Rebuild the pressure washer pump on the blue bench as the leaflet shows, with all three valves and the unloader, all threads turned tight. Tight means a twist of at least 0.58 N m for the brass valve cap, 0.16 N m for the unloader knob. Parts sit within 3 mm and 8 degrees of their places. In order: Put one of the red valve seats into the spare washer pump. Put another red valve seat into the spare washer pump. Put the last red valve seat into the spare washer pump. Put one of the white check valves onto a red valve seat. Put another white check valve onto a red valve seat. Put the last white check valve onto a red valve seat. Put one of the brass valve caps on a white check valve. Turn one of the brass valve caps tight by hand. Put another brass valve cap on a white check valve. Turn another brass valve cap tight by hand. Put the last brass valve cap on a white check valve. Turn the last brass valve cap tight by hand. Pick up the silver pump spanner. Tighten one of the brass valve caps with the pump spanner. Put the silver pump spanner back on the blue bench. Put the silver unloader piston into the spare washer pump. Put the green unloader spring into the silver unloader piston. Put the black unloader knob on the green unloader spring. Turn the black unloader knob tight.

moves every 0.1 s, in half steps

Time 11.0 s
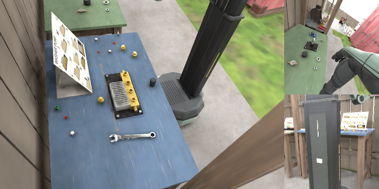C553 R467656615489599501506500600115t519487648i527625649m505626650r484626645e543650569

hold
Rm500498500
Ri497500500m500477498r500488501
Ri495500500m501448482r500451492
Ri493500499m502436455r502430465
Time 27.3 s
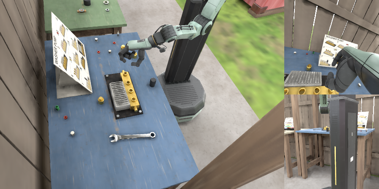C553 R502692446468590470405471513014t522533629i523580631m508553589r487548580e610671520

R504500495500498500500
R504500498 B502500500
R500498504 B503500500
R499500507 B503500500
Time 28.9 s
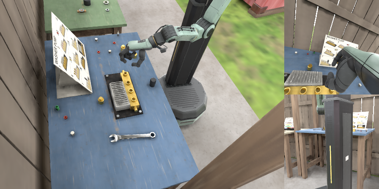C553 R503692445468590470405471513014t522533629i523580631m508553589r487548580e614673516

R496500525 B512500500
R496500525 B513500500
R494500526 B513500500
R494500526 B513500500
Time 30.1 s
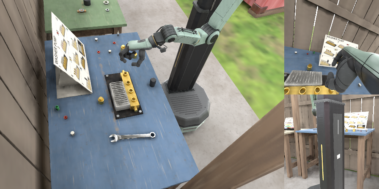C553 R503692445468590470405471512014t522533629i523580631m508553589r487548580e621676506

R492500532 B517500499
R493500533 B517500499
R493500533 B517500500
R491500534 B517500500
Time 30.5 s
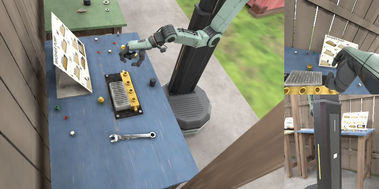C553 R503692445468590470405471513014t522533629i523580631m508553589r487548580e623676501

R493500533 B517500500
R493500533 B517500500
R493500533 B517500500
R493500533 B517500500
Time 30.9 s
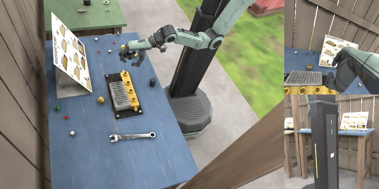C553 R503692445468590470405471513014t522533629i523580631m508553589r487548580e625677496

R492498536 B517500500
R491498534 B517500500
R493500533 B517500500
R493500533 B517500500
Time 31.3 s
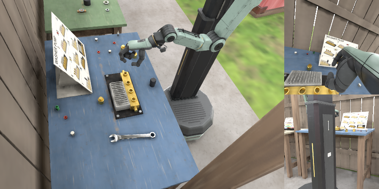C553 R503692446468590470405471513014t522533629i523580631m508553589r487548580e627677491

R493500533 B517500500
R494500531 B517500500
R494500531 B516500500
R492500532 B516500500
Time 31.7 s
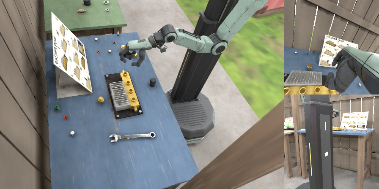C553 R503692445468590470405471513014t522533629i523580631m508553589r487548580e629678486

R492500532 B516500500
R494500531 B515500500
R495500528 B515500500
R495500528 B515500500
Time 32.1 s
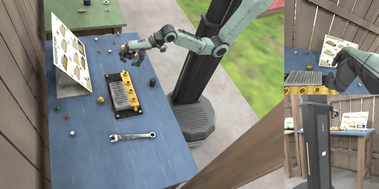C553 R503692445468590470405471513014t522533629i523580631m508553589r487548580e630678481

R495500528 B514500500
R494500526 B513500500
R494500526 B513500500
R494500526 B513500500
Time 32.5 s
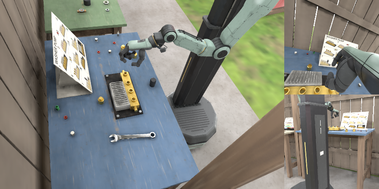C553 R503692445468590470405471513014t522533629i523580631m508553589r487548580e631678477

R495500523 B512500500
R495500521 B511500500
R496500523 B511500500
R496500523 B511500500
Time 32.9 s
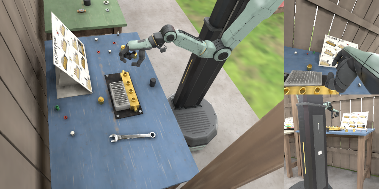C553 R503692445468590470405471513014t522533629i523580631m508553589r487548580e631677473

R496498518 B510500500
R495498516 B509500500
R496500518 B508500500
R497500515 B507500500
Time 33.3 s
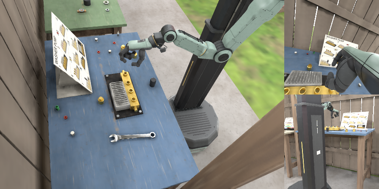C553 R503692445468590470405471513014t522533629i523580631m508553589r487548580e631677470

R498500513 B507500500
R498500513 B507500500
R497500511 B506500500
R499498510 B505500500
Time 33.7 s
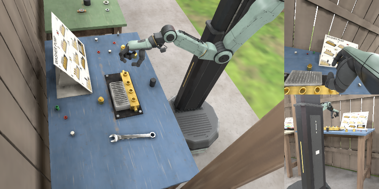C553 R503692445468590470405471513014t522533629i523580631m508553589r487548580e632677468

R499498510 B504500500
R499500507 B503500500
R498500505 B502500500
B502500500
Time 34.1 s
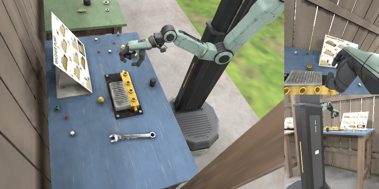C553 R503692445468590470405471513014t522533629i523580631m508553589r487548580e632677467

hold
hold
R503500496 B500500499
hold
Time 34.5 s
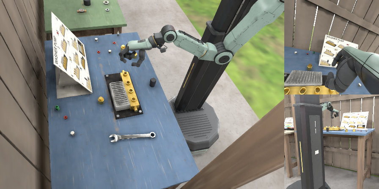C553 R503692445468590470405471513014t522533629i523580631m508553589r487548580e632677466

R501500497 B500500498
R500498496 B501500497
R501500497500498500500 B501500496
R503500496 B501500496
